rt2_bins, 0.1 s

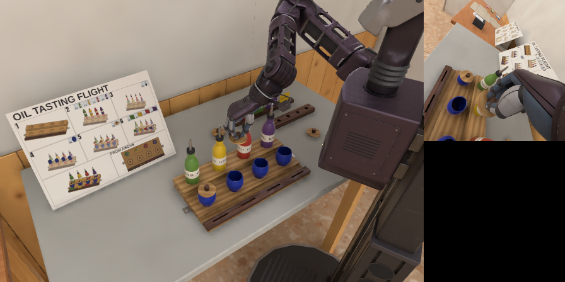R 340 66 206, 0 -1 -100, 76 65 0, 6, tips 13 30 103, 20 48 105, 5 51 104, -9 36 47, -18 35 43. Base. Camera 62 672 766, 39 -64 -66, -86 -52 0

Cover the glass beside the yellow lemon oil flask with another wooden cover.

0 125 134 111 127 128 130 255 128 128 128 128 128 128 128 128 128 128 128 128 128 128 128 128 128 128
